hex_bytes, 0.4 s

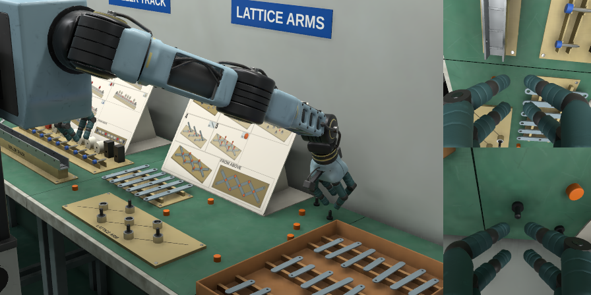R 281 609 1420, 28 90 32, -75 -1 66, 15, tips 18 -15 131, 19 16 131, -19 15 131, -19 -15 131. L -395 531 1664, 10 99 -10, 68 0 73, 14, tips 19 15 131, 19 -15 131, -19 -15 131, -19 15 131. Base. Camera 662, 0 32 95, 100 -1 0

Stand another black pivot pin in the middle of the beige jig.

83C808863800800800DDA800800800800800800800800800800800800800800800800800800DDC800800800800800800800800800800800800800800800
